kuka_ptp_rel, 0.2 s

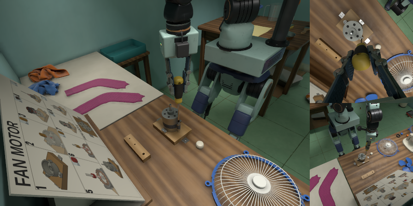R joints -48 21 -49 117 19 51 111, 436 43 1005, -1 -2 -100, -85 53 -1, 31. Torso joints 380. Base. Camera 789 385 1338, -46 -63 -63, -76 65 -10

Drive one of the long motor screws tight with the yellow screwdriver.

PTP_REL {A1 0.06, A2 0.01, A3 0.03, A4 -0.02, A5 0.01, A6 0.01, A7 -0.03}
GRIP(20.3)
